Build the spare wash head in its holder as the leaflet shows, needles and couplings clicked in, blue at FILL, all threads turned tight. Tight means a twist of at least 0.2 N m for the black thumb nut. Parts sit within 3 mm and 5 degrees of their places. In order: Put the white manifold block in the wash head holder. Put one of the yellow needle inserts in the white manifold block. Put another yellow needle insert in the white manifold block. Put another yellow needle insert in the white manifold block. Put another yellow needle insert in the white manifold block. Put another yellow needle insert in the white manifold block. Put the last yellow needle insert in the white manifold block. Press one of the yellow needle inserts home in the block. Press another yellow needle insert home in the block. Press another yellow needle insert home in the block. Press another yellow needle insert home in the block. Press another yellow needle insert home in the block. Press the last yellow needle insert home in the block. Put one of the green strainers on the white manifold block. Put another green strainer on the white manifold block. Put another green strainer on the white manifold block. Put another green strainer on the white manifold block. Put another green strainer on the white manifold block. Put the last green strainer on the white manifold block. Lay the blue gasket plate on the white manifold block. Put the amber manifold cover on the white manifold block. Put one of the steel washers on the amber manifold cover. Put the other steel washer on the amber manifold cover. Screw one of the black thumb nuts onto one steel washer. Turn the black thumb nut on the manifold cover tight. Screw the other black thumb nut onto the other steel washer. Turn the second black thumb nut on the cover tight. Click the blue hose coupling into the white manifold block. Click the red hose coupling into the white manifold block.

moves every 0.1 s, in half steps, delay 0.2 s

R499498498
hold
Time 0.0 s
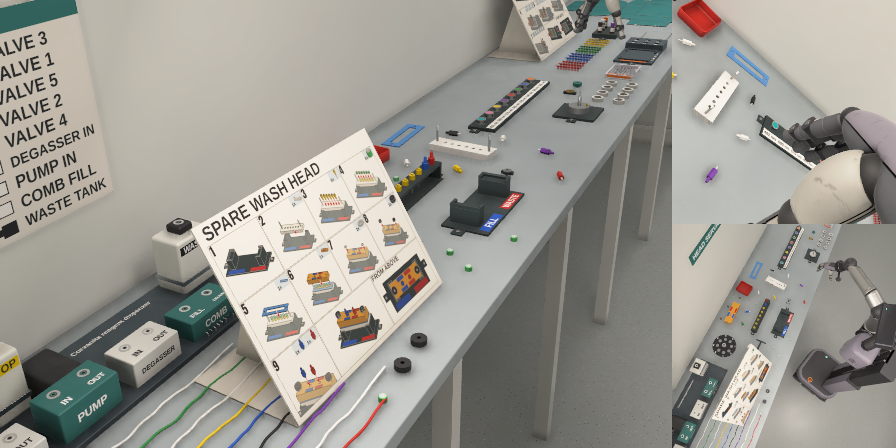C527 R632599647500600500434500575081t513490603i518589604m503590605r489590602e671556561

hold
R499500498
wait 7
R499494498
R499480498e500482500
R499462498e500464500
R499444498e500450500
R499434498e500446500
R499436498e500444500
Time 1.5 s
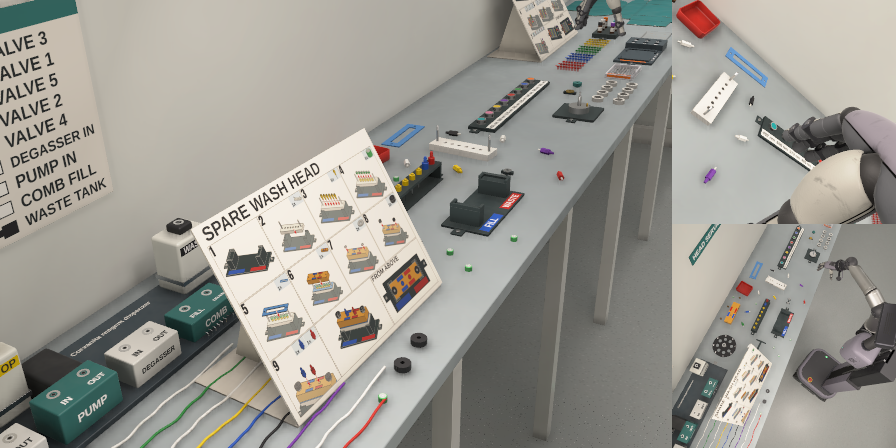C527 R632595648500600500434500575081t513490603i518589604m503590605r489590602e671552561

R499440498e500444500
R499452498e500444500
Re500458500
hold
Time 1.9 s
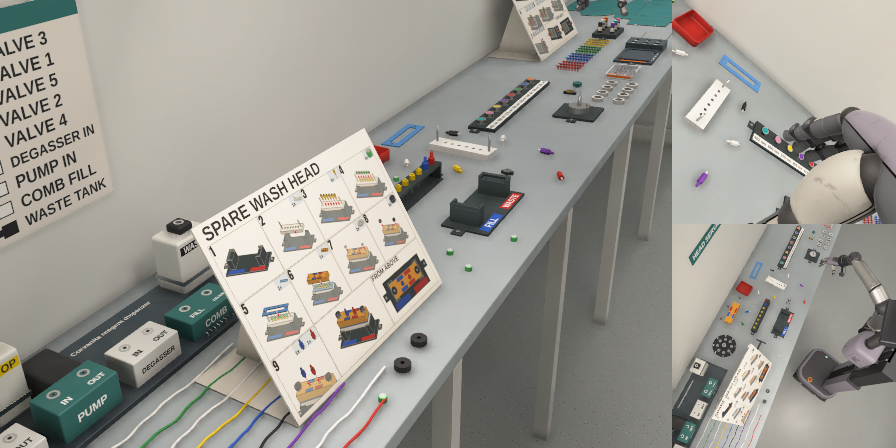C527 R632585648500600500434500575081t513490603i518589604m503590605r489590602e671543561

hold
hold
hold
hold
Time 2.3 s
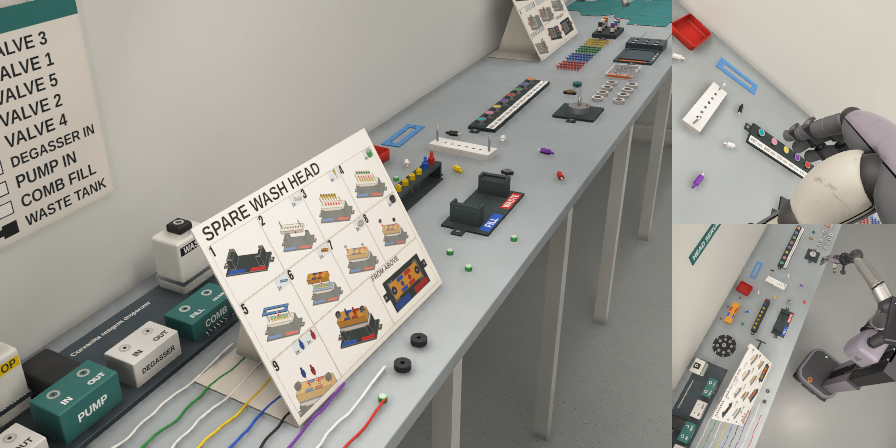C527 R631583648500600500434500575081t513490603i518589604m503590605r489590602e671540561

R491498501501500502500
R476502507506498506500
R455506515510496513500
R433510520515494517500
R415512524519494524500e485506522
R398514527520496530500e481510527
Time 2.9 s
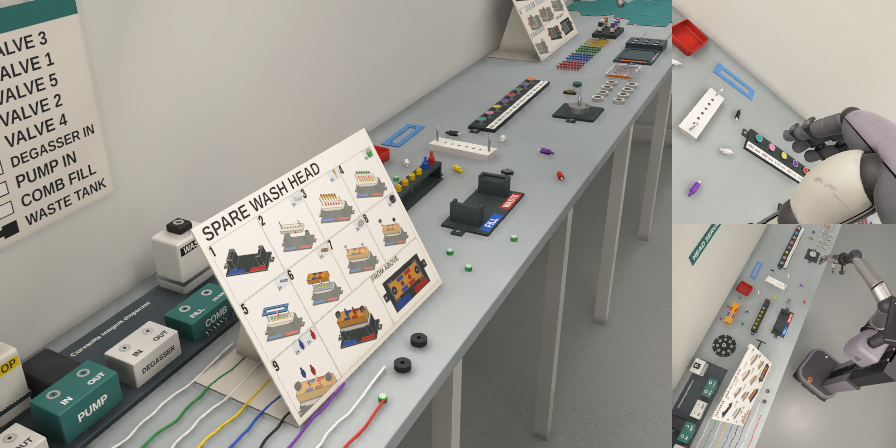C527 R627583649496600503433495574081t513490603i518589604m503590605r489590602e671540563

R386516531523500535500e480512533
R380518533523506540500e481514539
R381522534522514542500e479516543
R387530533518524543500e478520545
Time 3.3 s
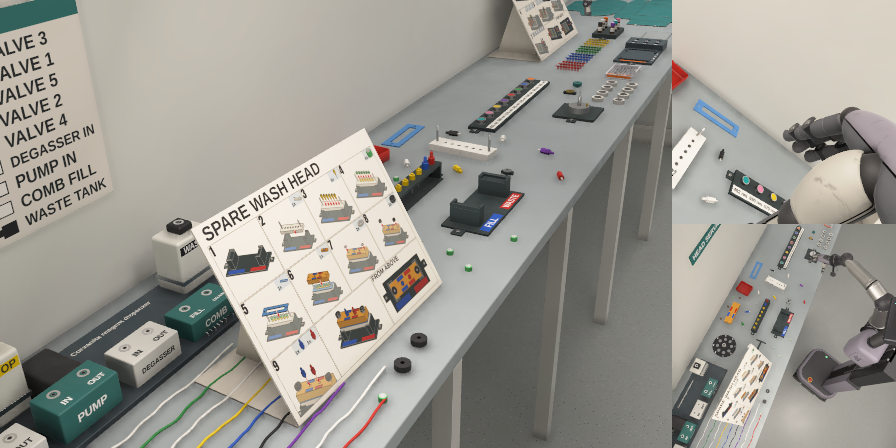C527 R610586655479597514434476571081t513490603i518589604m503590605r489590602e667542568

R402538530514534540500e477524548
R421550527508546537500e479526552
R444564523499556531500e481528555
R469578523491564524500e483532563
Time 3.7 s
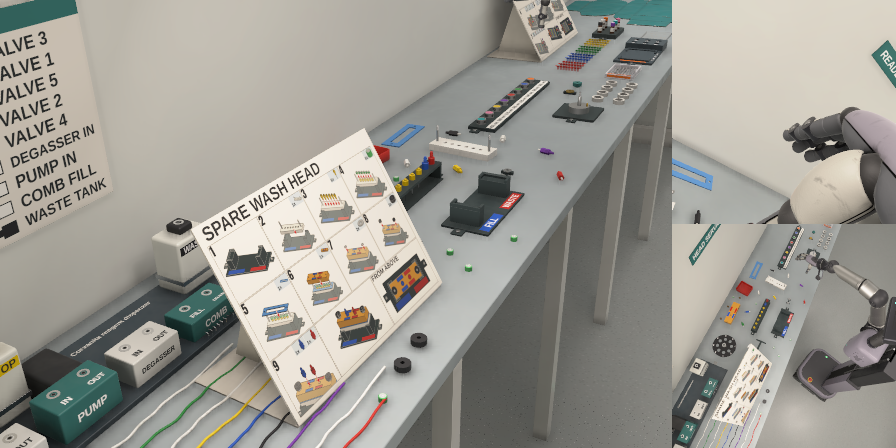C527 R593590660463589526448457574081t513490603i518589604m503590605r489590602e664544573

R496588525481570516500e489536573
R523590531474576511500e496542581
R549588536469580506500e506548589
R573584541465582504500e516554595
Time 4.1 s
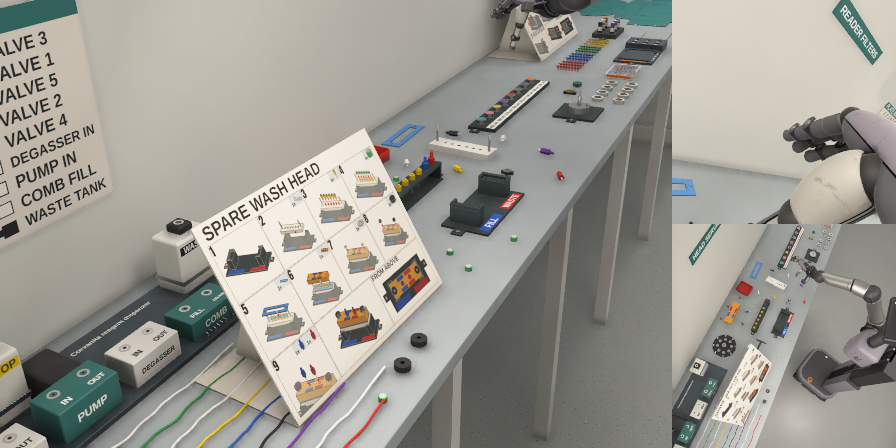C527 R586603666461584537487455588081t513490603i518589604m503590605r489590602e661551586

R593582541462584502500e523560595
R605580534459582496500e528562588
R613576522457578493500e530562580
R613568511457572490500e531558570
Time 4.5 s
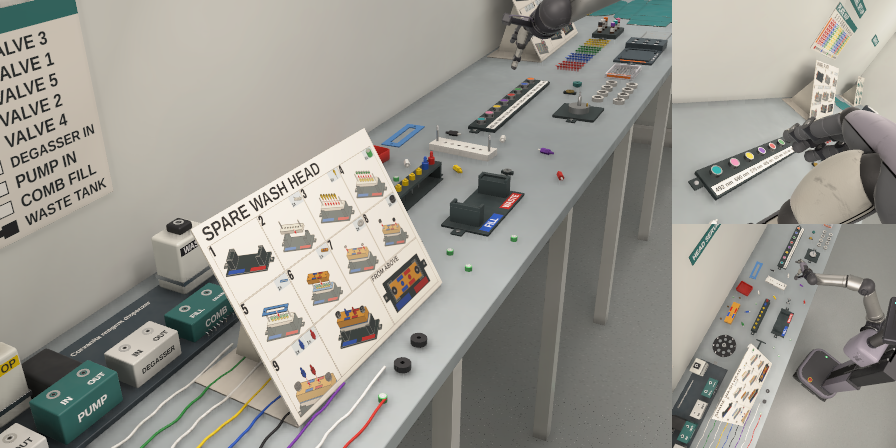C527 R598617672475591535531473591081t513490603i518589604m503590605r489590602e664560601

R607560500458566487500e531556561
R598552494460558486500e527552551
R585542487464548486500e524546541
R571532487471538489500e523536531
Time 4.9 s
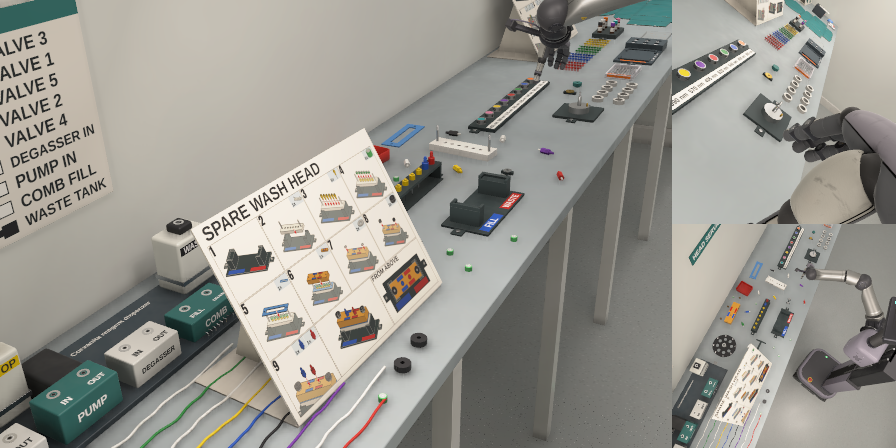C527 R616629674491598518564492576081t513490603i518589604m503590605r489590602e670569612

R555522487476528491500e518528522
R535514489483518494500e511520515
R519506493491510496500
hold
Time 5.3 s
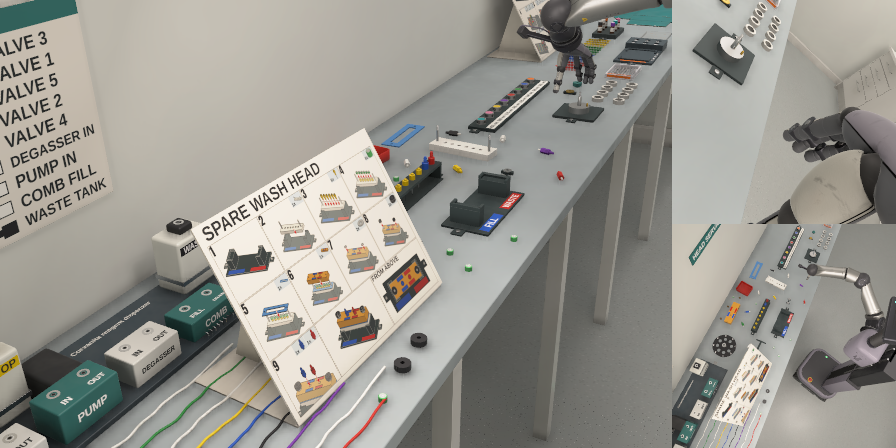C527 R628635672499600503579499562081t513490603i518589604m503590605r489590602e673574616

hold
hold
hold
hold
R500496496
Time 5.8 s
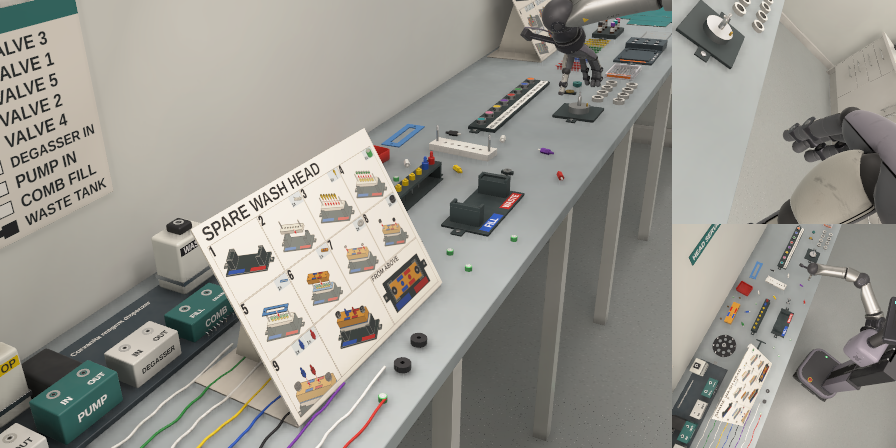C527 R630635671500600500580500559081t513490603i518589604m503590605r489590602e673575617

R499496494
hold
hold
R500496496
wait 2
E500501
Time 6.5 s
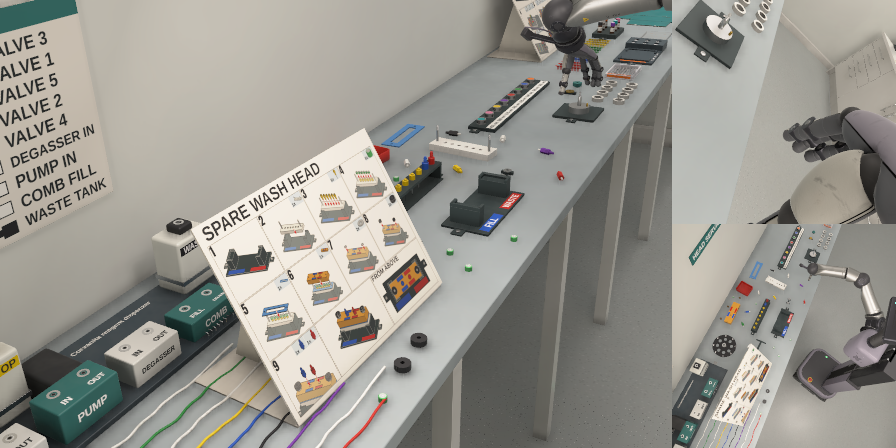C527 R630635671500600500580500559081t513490603i518589604m503590605r489590602e673575616

E496514
E489541
E480572
E475593
E475593
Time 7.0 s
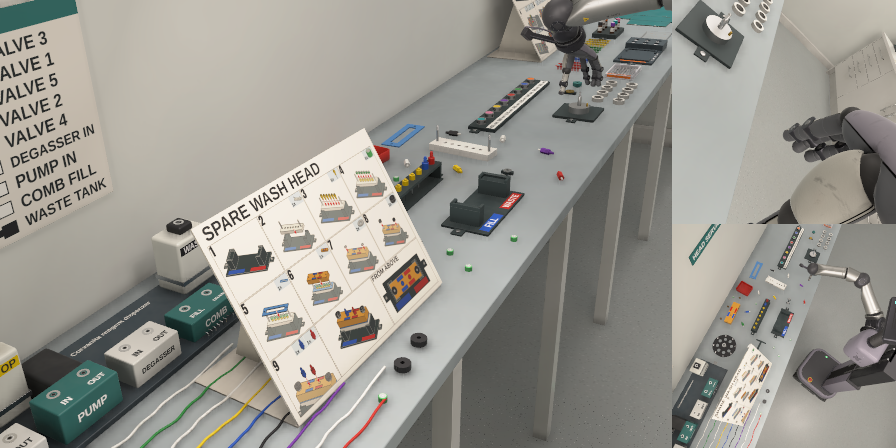C527 R630635671500600500580500559081t513490603i518589604m503590605r489590602e673575616

E481570
hold
hold
hold
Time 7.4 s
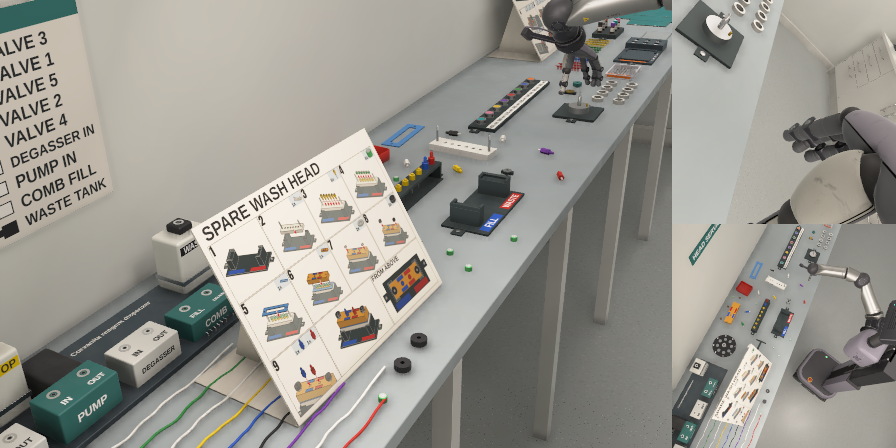C527 R630635671500600500580500559081t513490603i518589604m503590605r489590602e673575616

hold
hold
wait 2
B503499504
B514495514
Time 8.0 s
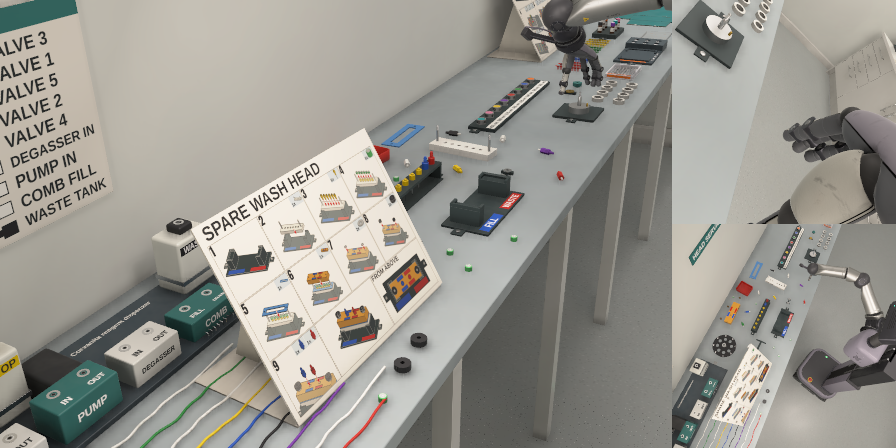C527 R630635671500600500580500559081t513490603i518589604m503590605r489590602e673575616

B528490529
B541485542
B549483551
B553482554
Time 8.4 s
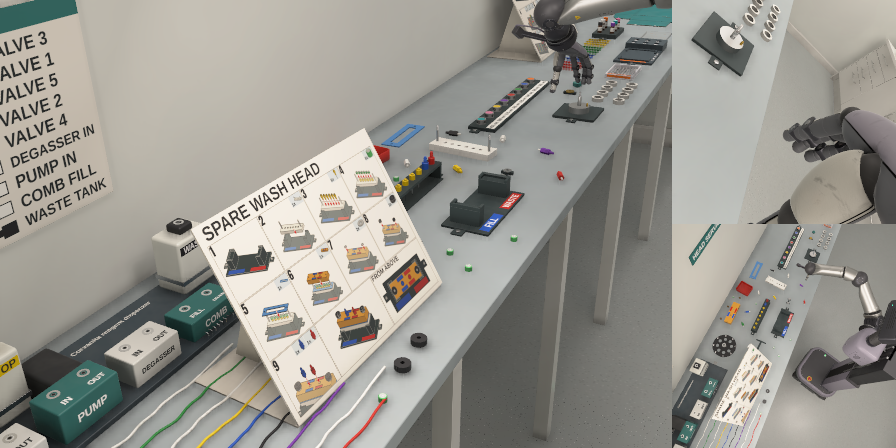C527 R621634673500600501578500563081t513490603i518589604m503590605r489590602e667575622

B552483553
B546485548
B535488538
B522492524
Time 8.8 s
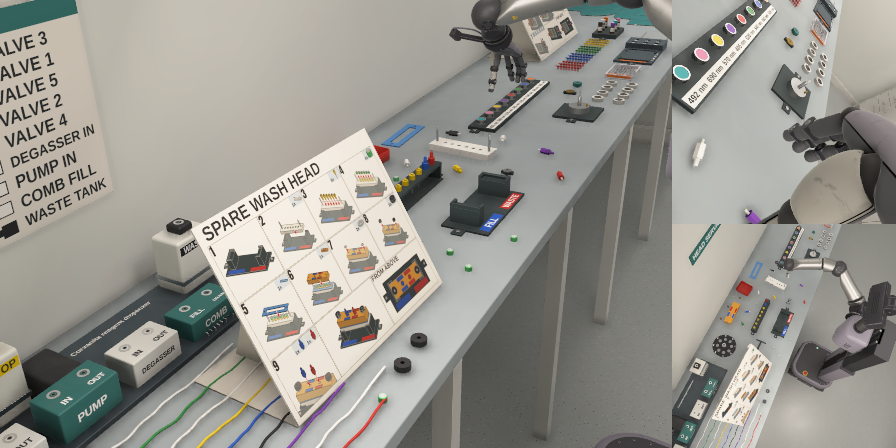C527 R582635686500600500565500576081t513490603i518589604m503590605r489590602e634575644

hold
hold
hold
hold
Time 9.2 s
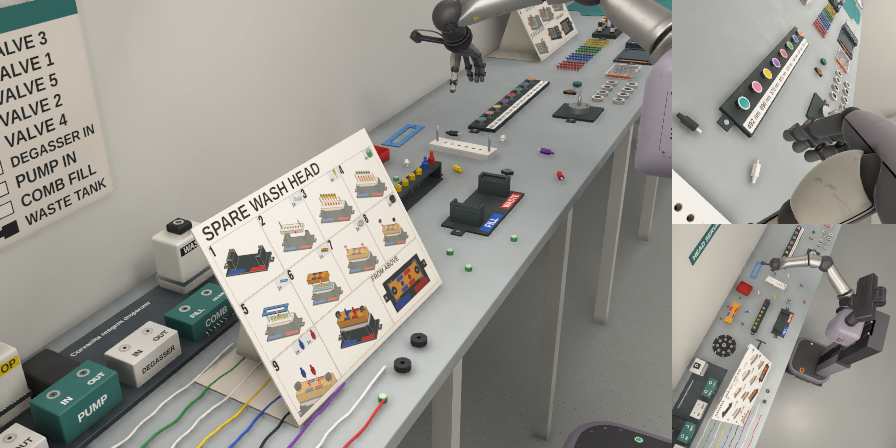C527 R569635688500600500561500579081t513490603i518589604m503590605r489590602e627574648

hold
hold
hold
hold
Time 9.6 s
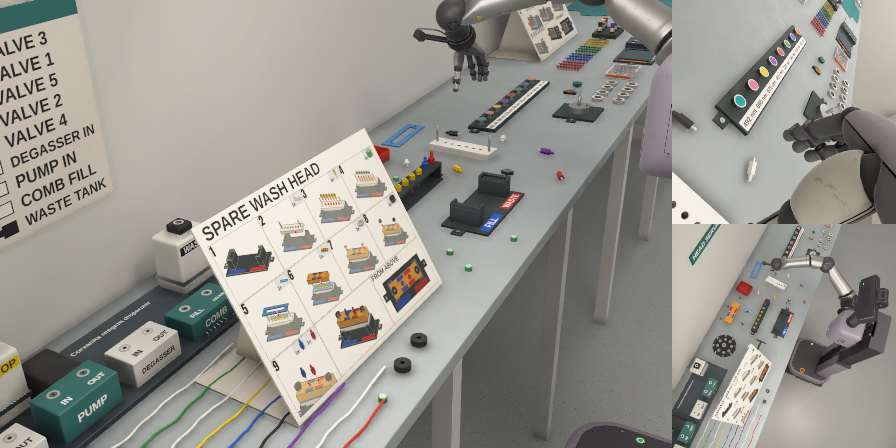C527 R570635687500600500561500579081t513490603i518589604m503590605r489590602e627575647

R499510496t500505501i500495501m500495500r500495500
R496526500
R494556500i500494501m500495500r500495500
R492578501t500504500i500496500m500495500r500495500
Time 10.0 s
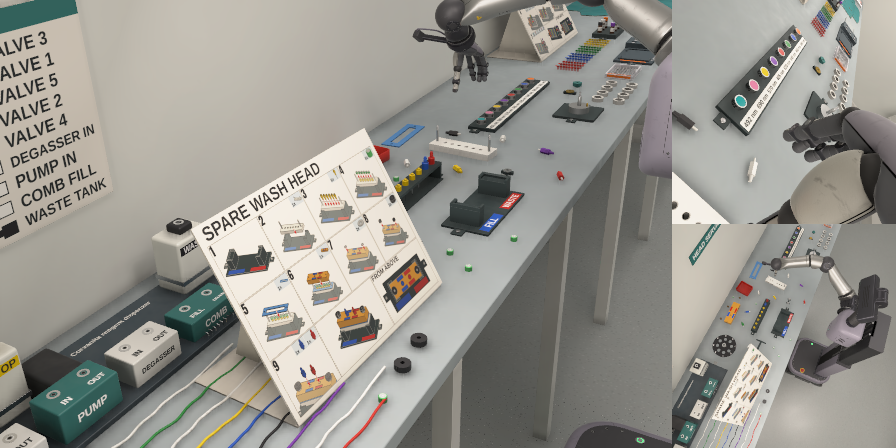C527 R570635687500600500561500579081t513491604i518588605m503589605r489589602e627575647

R494592500t500511502i500494501m500497500
R494594500t500503500i500499500m500497500
R497580499t500511501i500495501m500497500
R499562496t500497499i500502499m500499500
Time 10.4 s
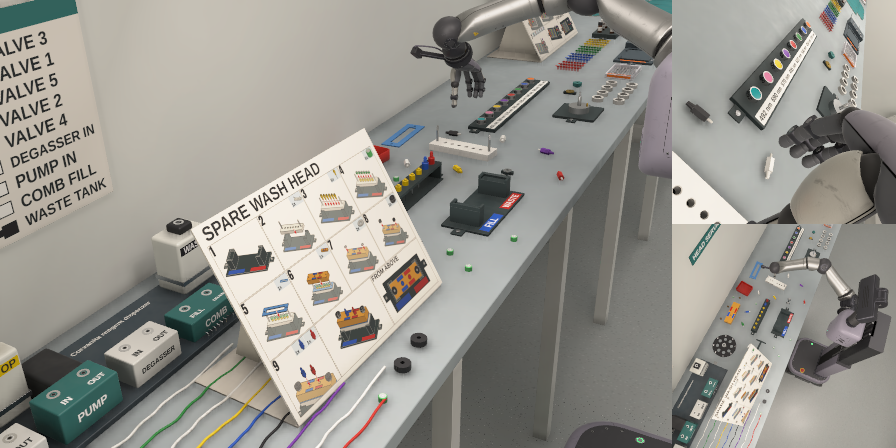C527 R569648688500600500561500579068t513500605i518580606m503582605r490582602e623582649

R499536496
Ri500503499
R501504497
hold
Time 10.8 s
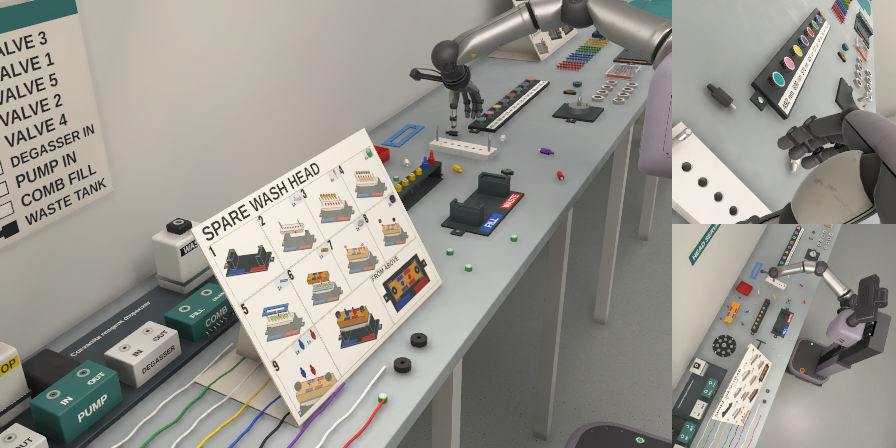C527 R568658688500600500561500579067t513501605i518580605m503580605r490581602e621586649

hold
hold
R500520496
R500542494500498500500
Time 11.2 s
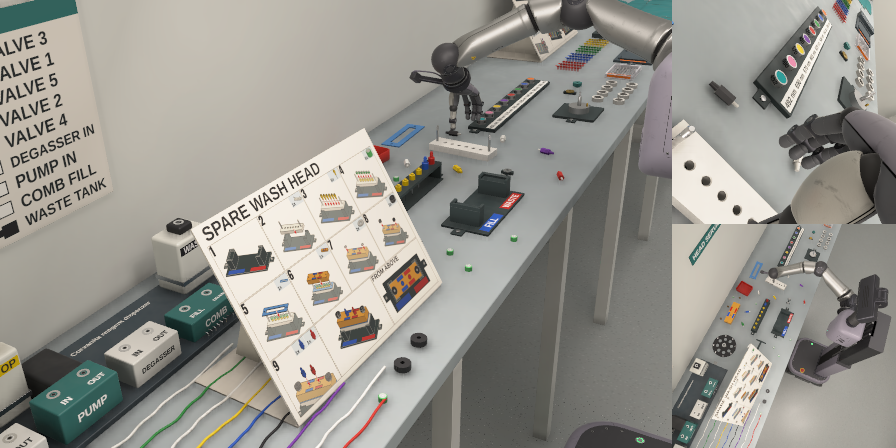C527 R568659688500600500561500579070t513498604i518581605m503581605r490581602e621586649

R500564494
R500570494
R500566496
R500554496
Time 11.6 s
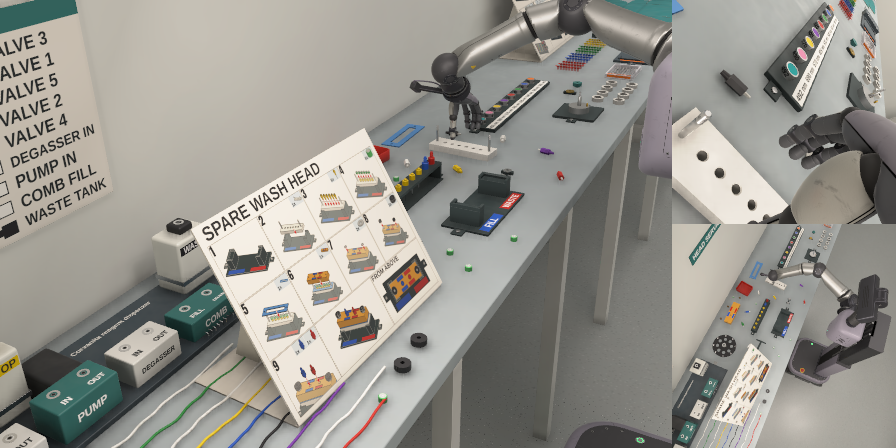C527 R568667688500600500560500580070t513498604i518581605m503581605r490581602e620591649

R500534496
hold
R501504497
Rt500505500i500495500m500496500r500496500
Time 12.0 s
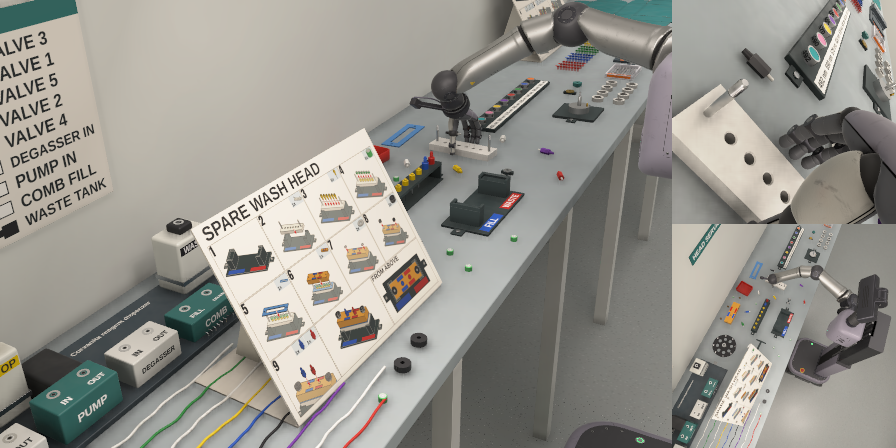C527 R568675687500600500560500580070t513498604i518581605m503581605r490581602e618595649

Rt500512500i500487500m500488500r500488500
Rt500512500i500487500m500488500r500488500
Rt500512500i500488500m500488500r500488500
Rt500511500i500489500m500488500r500488500
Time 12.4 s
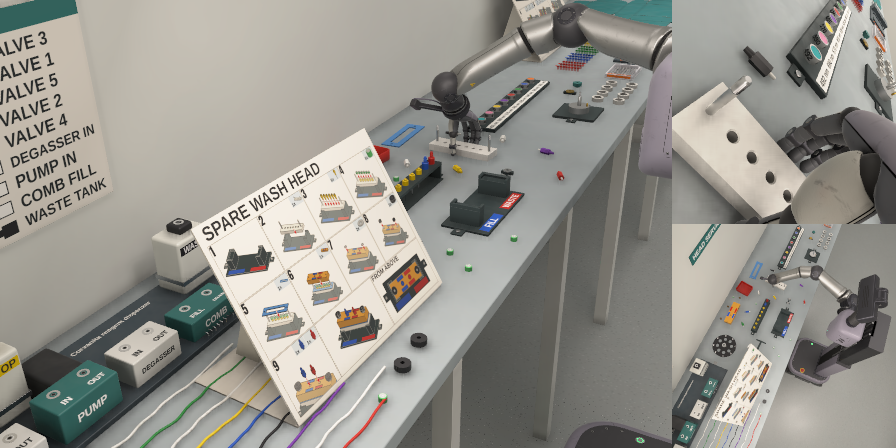C527 R568675687500600500560500580051t513507605i518570605m503571605r490572602e618596649

Rt500505500i500497500m500499500r500498500
Rt501517498i500493499m500499499r500499500
Rt501529494i500489498m500497498r500497499
Rt502530493i500486497m500494498r500496499
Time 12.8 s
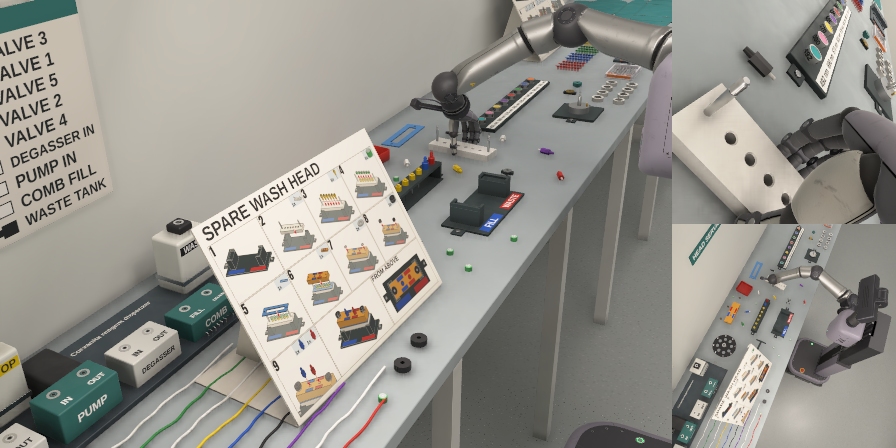C527 R568675687500600500560500580046t513508605i518567605m503567606r489567603e618596649

Rt501531493i499482497m500491498
Rm500490498
hold
hold
R500476496502496499500
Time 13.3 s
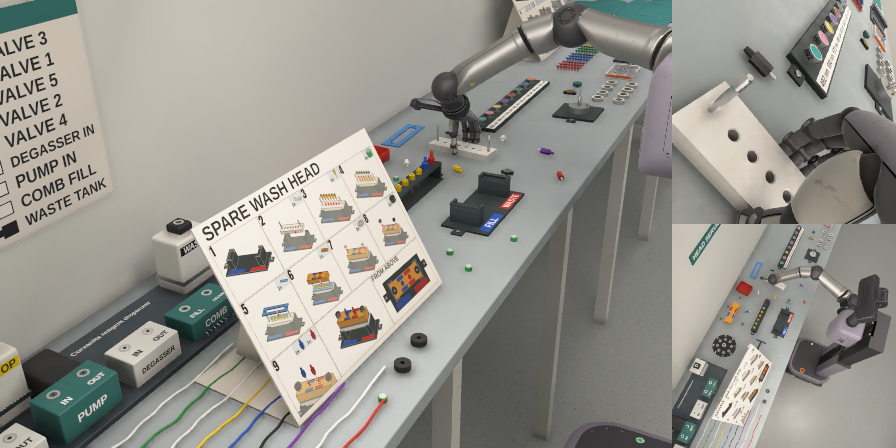C527 R568675688500600500560500580044t513510605i517567605m503567605r489567602e618596649

R501452491502492499500
R501424470502474499500
R500408440500456500500
R500410408500438500500
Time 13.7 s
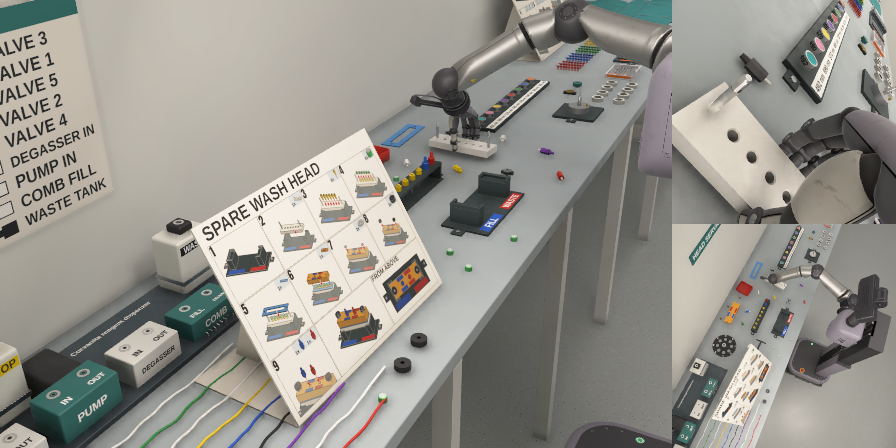C527 R568671687500600500558500582044t513510605i517567605m503567605r489567602e619593649

R498422382500428500500
R500440364500424500500
R498456354500422500500t500530492m501491498
R498468350499420498500
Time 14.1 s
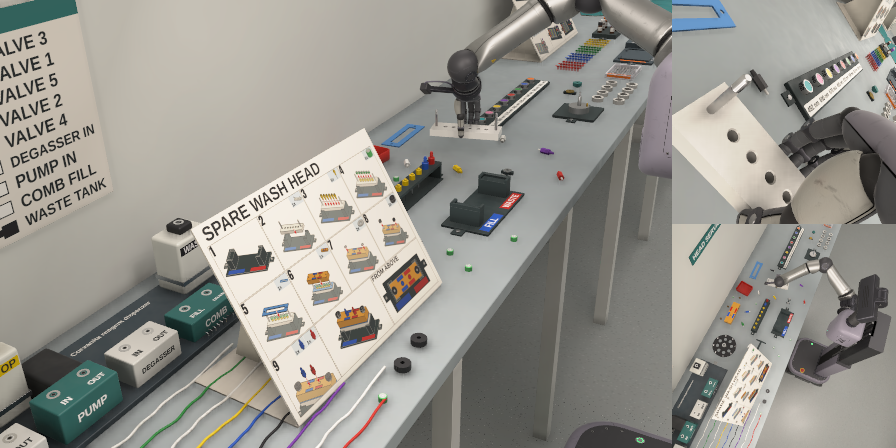C527 R567658673500600501527499596044t513510605i517567605m503567605r489567602e626578649

R499476347499420498500
R499482347499420498500
R498488346498420501500
R498494346500418500500
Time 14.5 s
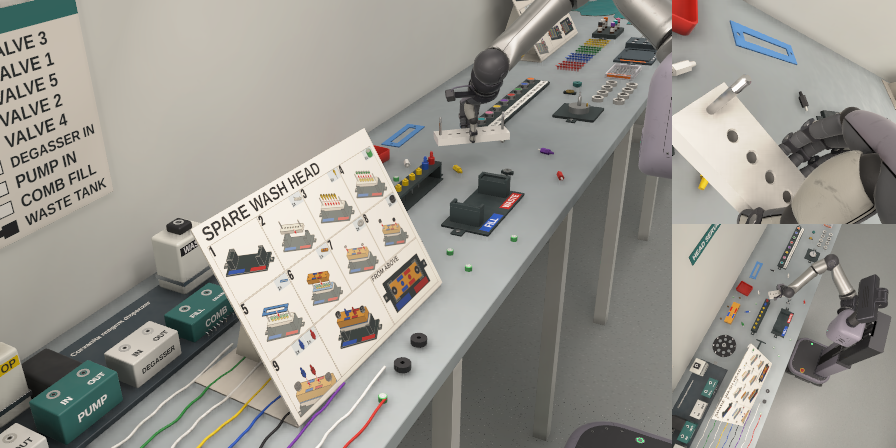C527 R567653649500600501483499599044t513510605i517567605m503567605r489567602e631569646

R497498348500418500500
R499506352499420498500
R498514361499426498500
R499522384497438499500t499530492
